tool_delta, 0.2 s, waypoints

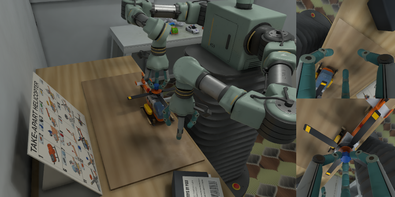R 45 527 836, -1 100 0, 89 1 45, 23, tips 0 -19 146, 18 10 146, -17 10 146. L 122 564 604, 0 100 0, -13 0 -99, 70, tips 0 43 145, 37 -21 145, -37 -22 145. Base. Camera 686, 1 58 81, 100 -2 0

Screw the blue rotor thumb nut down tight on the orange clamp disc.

R500501501500501617485t500506498i493496497m506496498 L500500501500500499501t500500500i499500500m500500500 B500500500
